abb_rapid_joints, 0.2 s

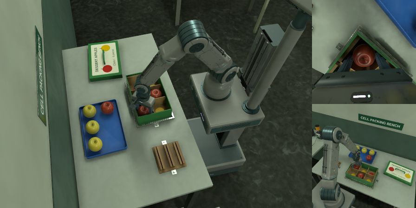R joints -24 31 -24 126 26 28 109, 462 24 56, 0 0 -100, 77 -64 0, 69. Torso joints 535. Base. Camera 552 748 1205, -12 -54 -83, -98 20 0
MoveAbsJ [-23.5,31.2,-23.7,125.5,26.5,27.9,109.1], vmax, fine, tool0;
g_MoveTo 69.3;
Set_torso [534.9];
Set_base [0.0,0.0,0.0];

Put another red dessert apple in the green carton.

MoveAbsJ [-23.4,31.2,-23.7,125.5,26.5,27.8,109.0], vmax, fine, tool0;
g_MoveTo 84.3;
Set_base [-0.2,0.0,0.0];
